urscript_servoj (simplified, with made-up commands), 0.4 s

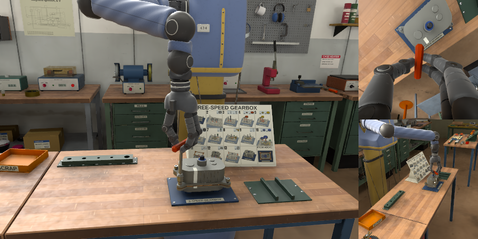R joints 91 35 -103 87 -75 1 89, 855 -211 208, 2 4 -100, 60 80 4, 12, tips 0 -17 176, 15 17 178, -15 17 178. Torso joints 914. Base. Camera 1659 -273 552, -95 6 -31, 6 100 2
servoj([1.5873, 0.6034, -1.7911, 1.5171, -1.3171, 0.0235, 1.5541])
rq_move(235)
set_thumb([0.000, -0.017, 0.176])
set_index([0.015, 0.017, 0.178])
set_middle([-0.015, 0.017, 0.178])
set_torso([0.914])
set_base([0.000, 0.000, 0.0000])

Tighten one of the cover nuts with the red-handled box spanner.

servoj([1.6570, 0.5765, -1.9048, 1.4990, -1.2613, 0.1229, 0.7919])
rq_move(255)
set_thumb([0.000, 0.007, 0.165])
set_index([0.015, -0.003, 0.169])
set_middle([-0.015, -0.004, 0.169])
set_torso([0.911])
set_base([0.000, 0.000, -0.0001])
